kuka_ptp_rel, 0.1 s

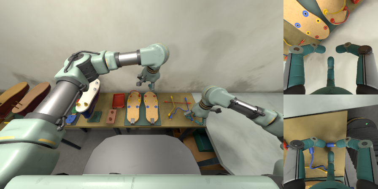R joints 48 63 -60 120 107 -112 -55, 387 -332 17, 0 0 -100, -80 60 0, 29, tips 0 -23 133, 19 11 133, -19 12 133. L joints 90 5 -83 94 110 -124 25, 540 -42 193, 39 7 -92, 19 97 16, 29, tips 0 22 133, 19 -12 132, -19 -11 133. Torso joints 369. Base. Head 0 49. Camera 104 -2 581, 66 0 -75, 0 -100 0

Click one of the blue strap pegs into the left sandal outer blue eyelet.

R: PTP_REL {A1 -0.83, A2 -0.15, A3 0.11, A4 -0.42, A5 -1.02, A6 0.69, A7 -0.69}
R: GRIP(29.4)
